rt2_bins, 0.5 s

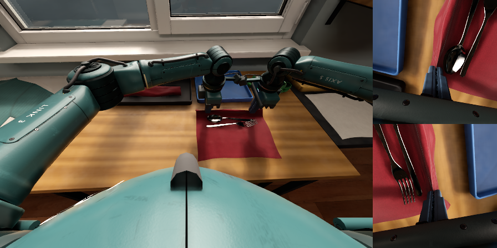R 496 -265 34, 11 0 -99, 99 3 11, 2. L 494 -85 36, 10 0 -99, -99 -3 -10, 2. Base. Head 0 52. Camera 105 0 433, 62 0 -78, 0 -100 0

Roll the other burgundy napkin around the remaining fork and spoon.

0 117 128 136 128 105 128 255 117 128 135 128 103 128 255 128 128 128 128 128
